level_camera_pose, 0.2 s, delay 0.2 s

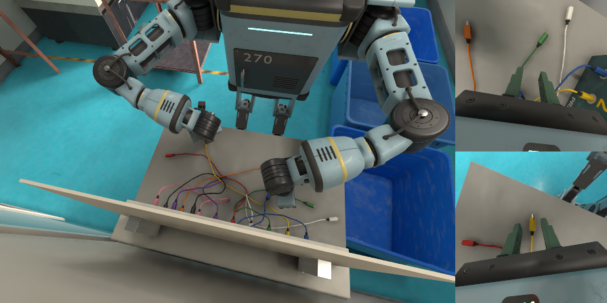R -118 715 426, -18 89 41, 91 0 41, 35. L 182 684 166, 37 93 0, 1 -1 -100, 30. Base. Camera 765, -3 90 44, 100 3 0
R470679356482589541591500541035 L545671292537593500501499400030 B500500500

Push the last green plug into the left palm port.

L557673290540591489472501404030
